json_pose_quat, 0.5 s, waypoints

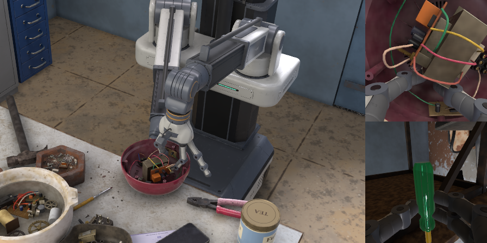R 727 201 666, 81 59 1, -59 81 -1, 14, tips 0 -16 145, 12 15 146, -12 14 146. L 725 212 816, 1 -4 -100, -8 -100 4, 54, tips 0 17 145, 12 -6 146, -12 -102 130. Camera 1684 701 1753, -72 -35 -60, -48 88 6
{"right": {"position": [0.727, 0.201, 0.666], "rotation": [0.678, -0.220, 0.667, 0.218], "gripper": 0.014, "thumb": [0.000, -0.016, 0.145], "index": [0.012, 0.015, 0.146], "middle": [-0.012, 0.014, 0.146]}, "left": {"position": [0.725, 0.212, 0.816], "rotation": [0.020, 0.999, -0.041, 0.007], "gripper": 0.054, "thumb": [0.000, 0.017, 0.145], "index": [0.012, -0.006, 0.146], "middle": [-0.012, -0.102, 0.130]}}

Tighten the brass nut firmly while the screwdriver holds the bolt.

{"right": {"position": [0.727, 0.201, 0.667], "rotation": [0.678, -0.220, 0.666, 0.218], "gripper": 0.000, "thumb": [0.000, 0.005, 0.135], "index": [0.012, -0.003, 0.138], "middle": [-0.012, -0.001, 0.139]}, "left": {"position": [0.725, 0.211, 0.816], "gripper": 0.050, "thumb": [0.000, 0.012, 0.145], "index": [0.012, -0.008, 0.147], "middle": [-0.012, -0.101, 0.129]}}
